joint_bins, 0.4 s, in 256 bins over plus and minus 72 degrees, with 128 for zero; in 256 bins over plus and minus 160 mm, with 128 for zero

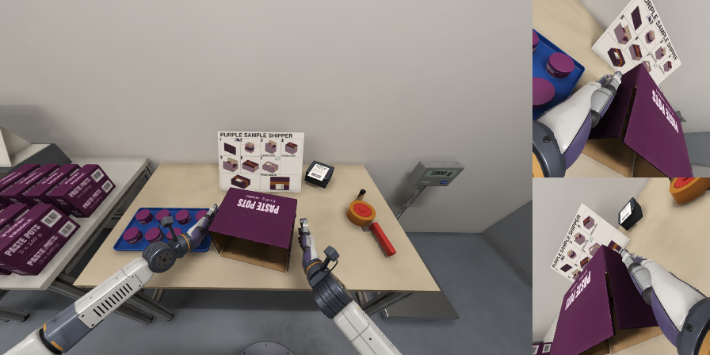R joints -16 24 -30 124 -25 -33 138, 446 -62 137, 56 81 -15, 75 -58 -33, 29, tips 56 104 75, 26 141 100, 5 153 102, -17 142 101, -39 121 88. L joints -1 48 -29 111 67 -14 73, 486 136 133, 19 -97 -16, -91 -24 34, 28, tips 56 -104 74, 27 -144 97, 4 -150 107, -17 -145 97, -40 -123 85. Torso joints 751. Base. Head 0 43. Camera 131 0 688, 73 0 -68, 0 -100 0

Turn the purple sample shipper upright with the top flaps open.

118 115 137 120 103 152 133 77 128 128 128 128 128 128 128 128 128 128 128 128 128 128 128 146 141 92 121 126 168 132 76 128 128 128 128 128 128 128 125 125 128 128 128 128 128 128 129 128 128 128 128 128
